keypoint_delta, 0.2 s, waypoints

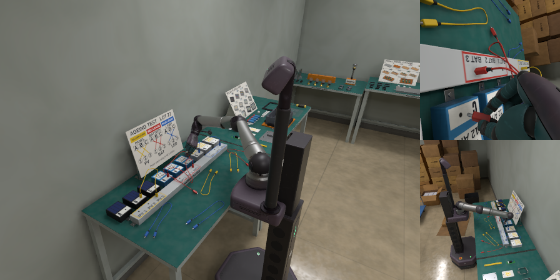R -142 947 1574, -47 88 -7, 14 0 -99, 0, tips 16 36 125, 16 58 127, 7 45 63, -10 43 56, -22 42 51. Base. Camera 1040, 0 47 88, 100 0 0

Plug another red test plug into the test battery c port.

R500501499501501497500501506t502509497i501490497m500500501r500500500l501500501 B500500500
